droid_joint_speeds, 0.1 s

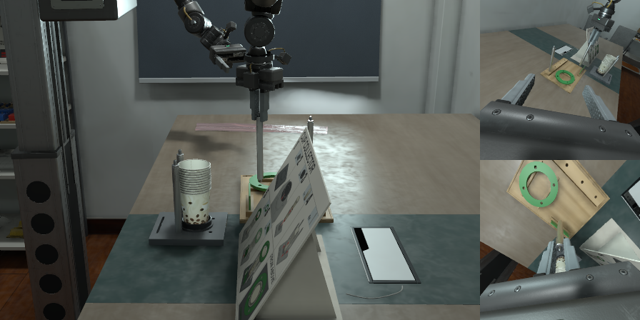R joints 89 16 -120 105 -61 -9 -53, 455 -134 246, 1 0 -100, 77 -64 0, 15. L joints 53 74 -109 101 16 33 -127, 427 324 284, 40 -86 -31, -91 -42 2, 88. Torso joints 934. Base. Camera 352 -1556 625, 4 94 -33, 100 -4 -1

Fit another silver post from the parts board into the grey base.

[-0.04, 0.36, -0.16, 0.65, 0.04, -0.41, -0.31, 1.00, 0.00, 0.00, 0.00, 0.01, -0.01, -0.01, 0.00, 0.20, 0.000, 0.000, 0.000, 0.00]
